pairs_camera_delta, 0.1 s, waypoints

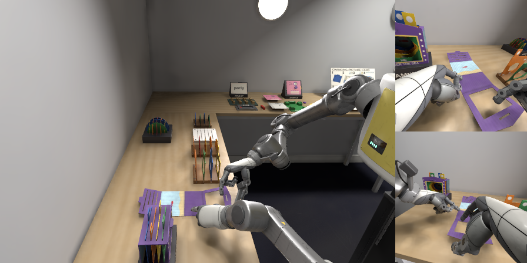R 127 230 820, -21 97 -11, -98 -21 -3, 38, tips 12 13 134, 16 88 136, 7 47 81, -11 43 72. L 46 291 789, 10 38 92, 99 -5 -9, 0, tips 27 -85 103, 31 -114 134, 6 -43 70, -10 -40 64. Base. Camera 1496, 2 -89 -46

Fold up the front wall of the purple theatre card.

R: position x=-14 y=+22 z=+9 rotation rx=+0.2 ry=+0.2 rz=-0.3 grip=-1 thumb thumb_x=+0 thumb_y=+0 thumb_z=+0 index index_x=+0 index_y=+1 index_z=+0 middle middle_x=+0 middle_y=+0 middle_z=+0 ring ring_x=+0 ring_y=+0 ring_z=+0 | L: position x=-5 y=+9 z=+6 rotation rx=+0.0 ry=-0.3 rz=+0.1 thumb thumb_x=+0 thumb_y=-1 thumb_z=+0 index index_x=+0 index_y=-4 index_z=-3 middle middle_x=+0 middle_y=+0 middle_z=-1 ring ring_x=+0 ring_y=+0 ring_z=+0 | base forward=+0 left=+0 turn_left=+0.0
